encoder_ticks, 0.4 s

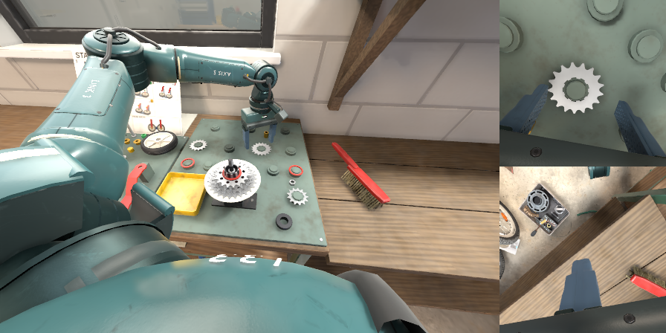R joints 134 62 -109 117 -63 99 -127, 361 -268 194, 0 0 -100, 0 100 0, 0. L joints 111 47 -117 90 -76 79 -85, 505 273 46, 0 0 -100, -83 55 1, 82. Torso joints 291. Base. Head 33 45. Camera 97 45 392, 59 39 -71, 55 -84 0
3573,2754,809,3376,1330,3179,607,0,3308,2580,716,3078,1186,2947,1086,82,291,0,0,2048,2426,2560

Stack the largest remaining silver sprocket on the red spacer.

3573,2753,809,3375,1332,3180,607,0,3290,2554,693,3058,1186,2908,1086,82,291,0,0,2048,2424,2560
